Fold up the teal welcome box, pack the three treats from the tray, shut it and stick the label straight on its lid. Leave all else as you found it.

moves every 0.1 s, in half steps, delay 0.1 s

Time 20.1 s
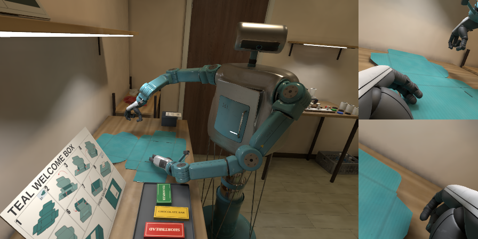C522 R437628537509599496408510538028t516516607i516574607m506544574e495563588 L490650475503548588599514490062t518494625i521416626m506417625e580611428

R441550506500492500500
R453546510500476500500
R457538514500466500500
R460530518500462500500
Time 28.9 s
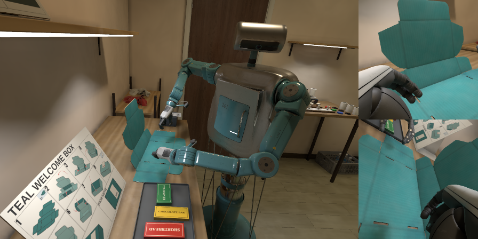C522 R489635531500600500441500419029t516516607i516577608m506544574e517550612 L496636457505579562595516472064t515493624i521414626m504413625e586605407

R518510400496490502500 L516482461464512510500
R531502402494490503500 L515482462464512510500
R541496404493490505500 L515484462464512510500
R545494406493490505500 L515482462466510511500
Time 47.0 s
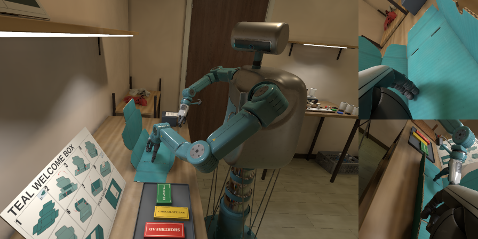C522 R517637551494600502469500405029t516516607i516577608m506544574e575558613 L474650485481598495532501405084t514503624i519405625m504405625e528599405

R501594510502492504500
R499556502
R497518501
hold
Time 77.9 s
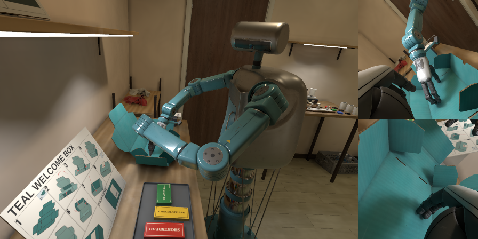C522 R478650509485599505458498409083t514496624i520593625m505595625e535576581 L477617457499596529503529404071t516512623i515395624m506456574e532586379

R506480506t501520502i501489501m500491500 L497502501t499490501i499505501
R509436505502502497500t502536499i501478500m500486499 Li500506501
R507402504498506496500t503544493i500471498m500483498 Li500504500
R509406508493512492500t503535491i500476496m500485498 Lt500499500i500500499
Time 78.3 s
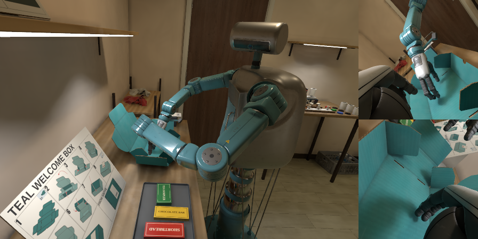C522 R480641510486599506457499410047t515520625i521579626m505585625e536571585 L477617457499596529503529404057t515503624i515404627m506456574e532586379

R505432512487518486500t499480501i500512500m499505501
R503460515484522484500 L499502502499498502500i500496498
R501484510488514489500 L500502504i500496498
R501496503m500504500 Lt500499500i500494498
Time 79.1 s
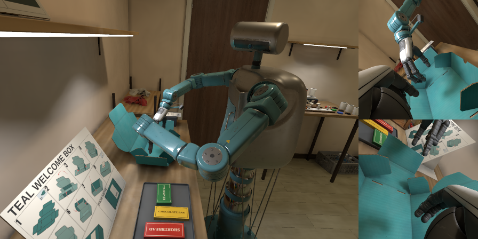C522 R481628512497600497445496417064t515507625i521586625m504587625e538567590 L477617458498596529503529404053t515499625i515406627m506456574e532586379

R502494508492510491500 L518502533489492507500i500497498
R503492511490514490500 L520502541486490508500i500496498
R503492511490516490500 L522502545486488508500i500496498
R501490514486520488500 L530504561482484511500t500493501i500498500m500500499
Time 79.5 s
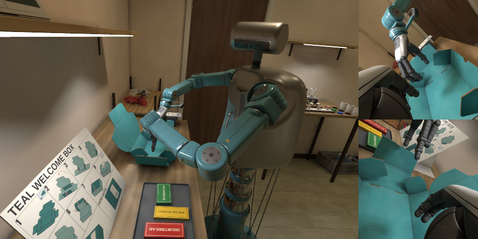C522 R482627514502600491438495422064t515507625i521586625m504587625e540567592 L480618464492598520508521403055t515502624i515407627m506456575e531586380

R501488519482524483500 L535510580478482515500t500483501i500509501m500500497
R500488521481526480500 L530528589476480514500t501473500i501520501
R500490521480526479500 L520552585479478509500t501477499i501521501m500500497
R500492521479526481500 L505578567485482503500t500515499i500489497m500500502
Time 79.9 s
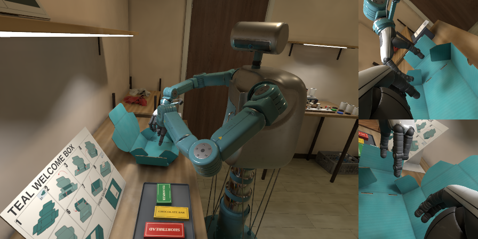C522 R482624517512597478424494435064t515507625i521586625m504587625e544567595 L486622480482598503520507402030t516483625i516420628m506456572e526590393

R498492520478526483500 L493594549492486498500t499518499i499486497m500500502
R498492520476526482500 L480604530496488495500t499523499i499481497m500500503
R496494519475524483500 L476602518499488495500
R493498519474522485500 L483574506
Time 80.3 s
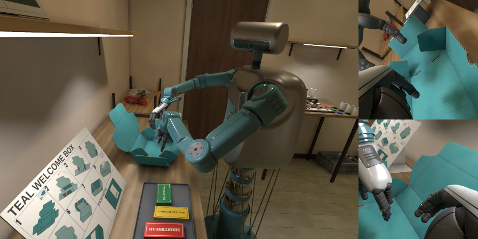C522 R482622520519589458413495451064t515507625i521586625m504587625e549569599 L484642490484599495530500405052t515498624i515407626m506456574e528598404

R492500518471522486500 L493544500
R490502517470522488500 L498526499
R488502516470522488500 L501522498
R487506515469520489500 L500520496
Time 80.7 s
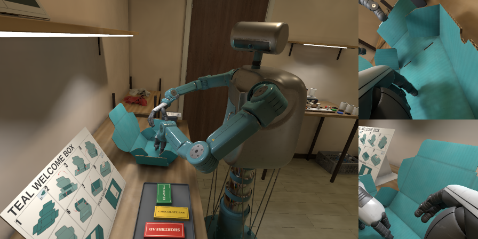C522 R481621523518576438406496467064t515507625i521586625m504587625e554573600 L483650491484599496532501405057t514503624i515405625m506456574e529600406

R484508516468520491500 Li501498500
R482510515468520491500 Lt501499501
R482510515467518493500
R483512513467518493500 Lt502499501
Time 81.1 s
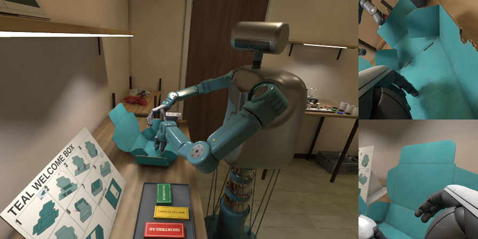C522 R477622526512558419402497482064t515507625i521586625m504587625e559581599 L483650491484599496532501405057t514503624i514405626m506456574e529600406

R483512513466520492500 Lt502498501i502497500
R481512512466520492500
R480514511467518493500 Lt502498500
R475522511470516492500 Lt501497500i500503500
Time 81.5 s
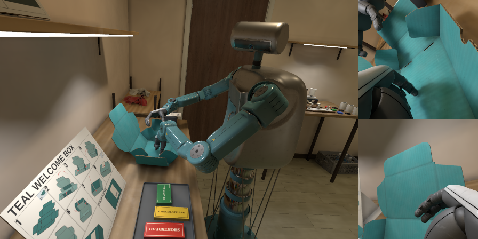C522 R474623528503535407400499497064t515507625i521586625m504587625e563591594 L483650491484599495532500405058t515503625i515404626m506456574e529600406

R473530510473516491500e504550456 Lt501491501i500510501m500500497
R483528506483510493500e504538465 Lt501484501i501517501
R493522500494504494500e501520482 Lt501485501i501515501m500500497
R496516500501500491500e496504495 L500520493t501488501i501511501m500500497
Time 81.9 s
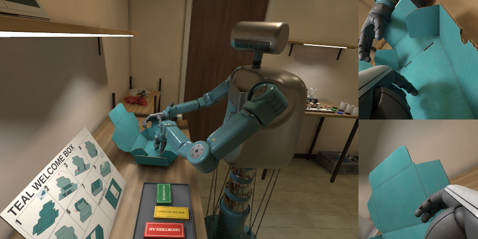C522 R469628530496520402400505505064t515507625i521586625m504587625e563599588 L483650491484599495532501405056t514502624i515407626m506456572e529600406

R498512499500500488500e496496502 Lt502493501i501505501m500500497
R508506498 Lt502496501i501501501m500500497
R521504496500500496500 Lt502498500i501499500m500500497
R527504497500500496500 Lt501500500i500498500
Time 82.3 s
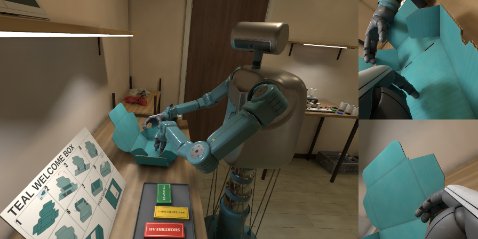C522 R471629530497521402401510505064t515507625i521586625m504587625e564598589 L483650491484599496532501405050t514499625i515410626m506456568e529600406

R529502498500500493500 Li500497499
R529504498498500487500m499499500 Lt501501500i500497500m500500501
R526508499497500485500 Lt502502500i501496499m500500503
R526512499499502481500
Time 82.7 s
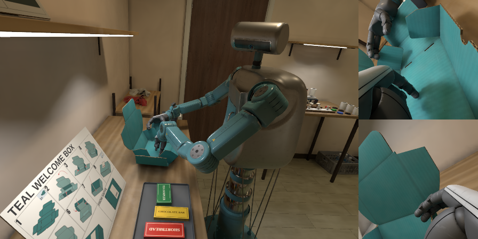C522 R477629530499521402401516505064t515507625i521586625m505587625e568595594 L483650491484599496532501405051t513499625i515410626m506456567e529600406

R526514499500502477500m498499501 L502516492m500500503
R524514498497500473500 L508480491i500497500
R520516498498500471500m497503501 L518438489m500500502
R513516498499500478500m497505500 L524406491t501503500i500498500m500500504
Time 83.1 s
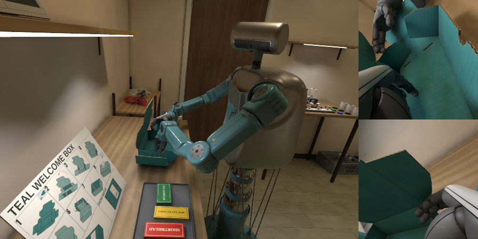C522 R482630529501519402405530505062t515507625i521586625m507582625e569590598 L484647490485599495532500405054t515500625i515406625m506456571e528598404

Rm495506500 L531402490t500502500
Rm494507500 L532404488
Rm494508500 L531412490
Rm493509500 L520446493
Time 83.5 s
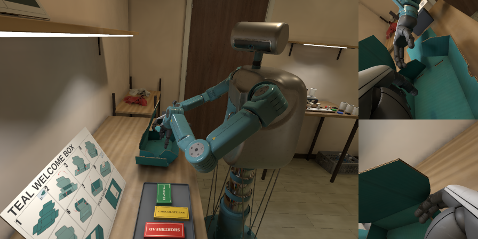C522 R483630529501519402406535505062t515507625i521586625m507582625e569589599 L491626488484599495532500405057t515502625i515404625m506456574e525593400

Rm494509500
Rm494509500
Rm493510500 L497500501
L497500501
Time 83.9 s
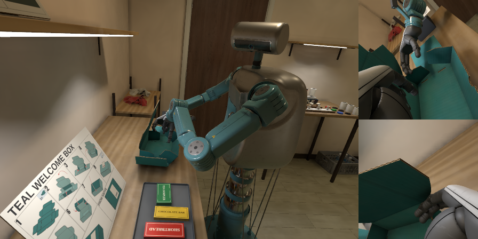C522 R483629529501519402406534505062t515507625i521586625m507583625e569589599 L493621487485599495532500405057t515502625i515404625m506456574e525593399

Rm492511500
R502518501m492511500
Rm491512500 L498496503506496501500t500495500i500506500
Rm491512500 L496484507518488508500t500490500i500512500
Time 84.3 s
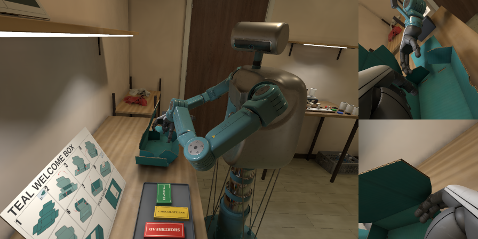C522 R483629529501519402406534505063t515507625i521586625m506584625e569589599 L493621487484599496533502406056t515501625i515405625m506456574e525593399

Rm490512500 L497476510527484513500t500489500i500513500
L497472510529484514500t500490500i500512500
Rm490512499 L497472510529484514500t500490500i500511500
Rm490513499 L497474510529482514500t500490500i500505500e531524486
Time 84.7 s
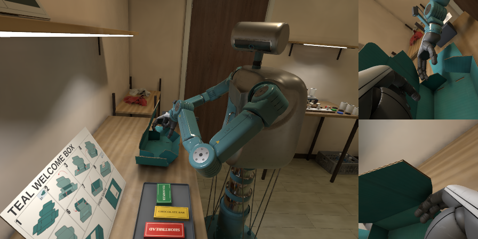C522 R483629529501519402406534505063t515507625i521586625m505584626e569589599 L493615490474596514542524413036t515489625i515421625m506456574e531598395

Rm490513499 L497474510529482514500t500492500i500505500
Rm489513499 L497474512529484514500t501494499i501509499m500500499
L497476512529484514500t500502500i500502500m500501500
Rm490514499 L496476511529484514500t500499500i500502500
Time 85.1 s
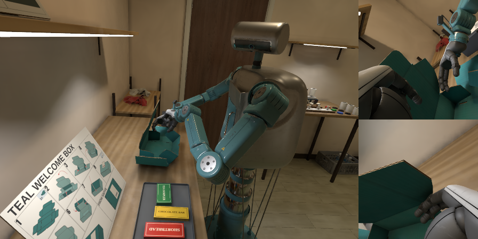C522 R483628529501519402406533505063t515507625i521586625m504585626e569589599 L492608492462587530549546426023t516481624i516429625m506456574e539604395

L496476511529482514500i499497500
L496476514529482514500
Rm490514498 L495474520530484515500t500499500m500499500
L491474523530484515500
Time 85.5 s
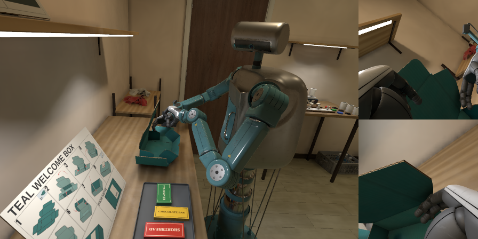C522 R483628529501519402406533505063t515507625i521586625m504585626e569589599 L492602496449575542551566445025t515481625i515426625m506457574e550613400

Rm490515498 L484480537525484512500
L472486560518488508500
L472494560510494506500
L483498534
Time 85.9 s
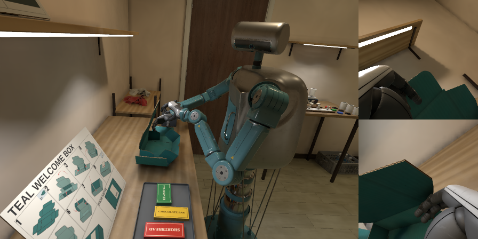C522 R483628529501519402406533505064t515507625i521586625m504586625e569589599 L488598506440564548550576460025t515481625i515426625m506456574e556618414

Rm490515499
L497502501
hold
L489500503
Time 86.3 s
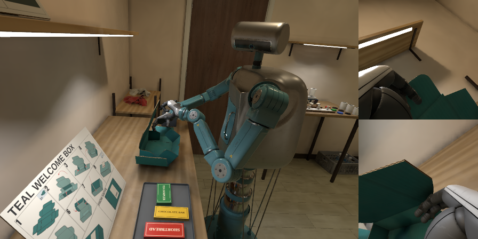C522 R483628529501519402406533505064t515507625i521586625m504586625e569589599 L487598507440564548550577460025t515481625i515426625m506456574e556618415

L476496502
Rm490515499 L454492504500498500500
L428486505
L411486506e433466505
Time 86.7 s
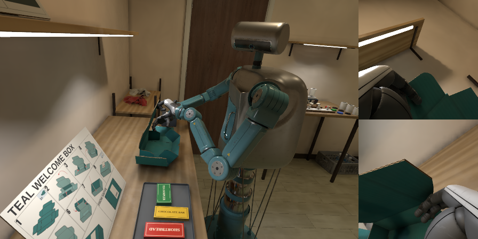C522 R483628529501519402406533505064t515507625i521586625m504586625e569589599 L479596508439564547550577460025t515481625i515426625m506456574e549616417

Rm490515499 L405492505e432462502
L404502502i500499501e443464507
L406512503
L407522504
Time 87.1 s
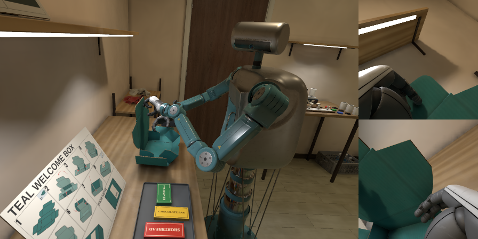C522 R483628529501519402406533505064t515507625i521586625m504587626e569589599 L459595509439564547550577460025t515481625i515426626m506456574e537608419

L409532505
Rm490514499 L452520503
L526492499
L584478495
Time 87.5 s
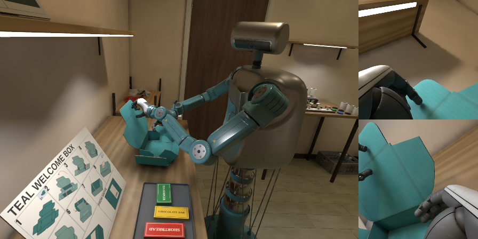C522 R483628529501519402406533505064t515507625i521586625m504586626e569589599 L452597510439564547550577460025t515481625i515425626m506456574e533606420

L604488495i500499500
L606502496496502495500
L606512496491506492500e539524472
L599518497483512490500i500501500
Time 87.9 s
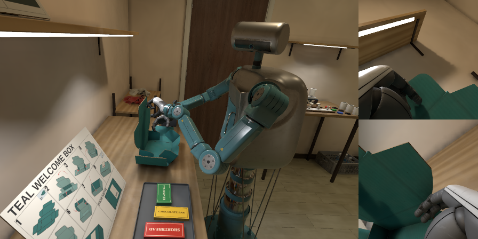C522 R483628529501519402406533505064t515507625i521586625m504587626e569589599 L475596508442566546551575457026t515481625i515425626m506456574e544613416

L584526495476516486500
L571534497472518481500
L561536498470520480500
L555534497469520482500
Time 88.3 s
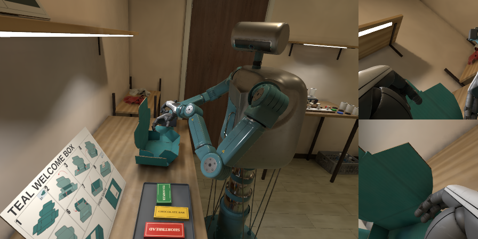C522 R483628529501519402406533505064t515507625i521586625m504587626e569589599 L492603507455580539552559438025t515481625i515425626m506456574e542611410

Rm490513499 L553532496469520482500
L554532499471520483500
L553534500472520481500
L553534500470520480500
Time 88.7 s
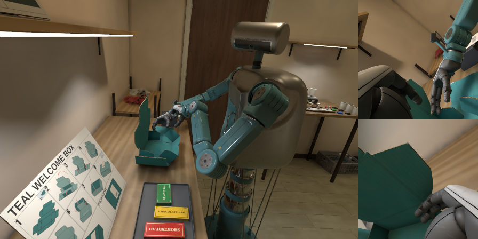C522 R483628529501519402406533505064t515507625i521586625m504586626e569589599 L505610505470592525547537420025t515481625i515426626m506456574e537608409

Rm490514498 L554534499469520482500
L554534499471520483500
L553534500472520481500e481486521
L539526500477516484500
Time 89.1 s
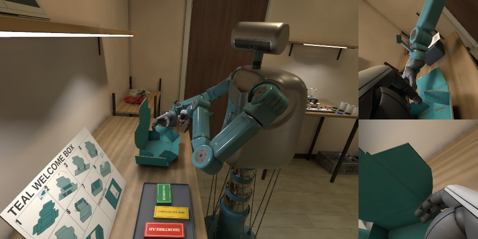C522 R483628529501519402406533505064t515507625i521586625m504586625e569589599 L518617504484598508537513408025t515481625i515426626m506456574e533605413

L518512501
L502504501
hold
Rm491514499
hold
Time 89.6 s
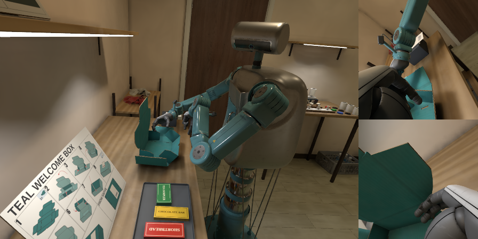C522 R483628529501519402406533505064t515507625i521586625m504586625e569589599 L520619504488599503535507407025t515481625i515426626m506456574e533605415

hold
L494502503
hold
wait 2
R502526501500500493500 L495546501
